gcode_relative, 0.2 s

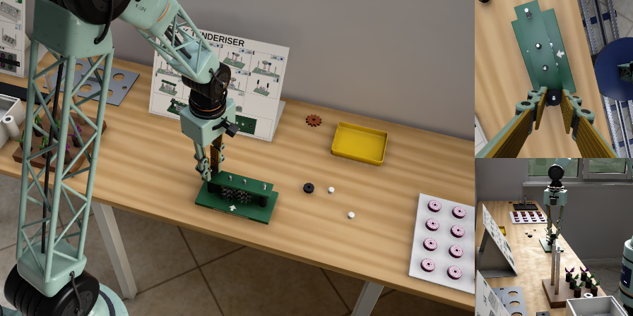R 530 -159 119, 0 0 -100, -91 41 0, 28. Base. Camera -312 -502 1265, 61 19 -77, 31 -95 1

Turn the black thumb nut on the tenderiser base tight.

G91 G1 X-0.2 Y-0.3 Z0.0 A0.0 B0.0 C-17.6 S0.0
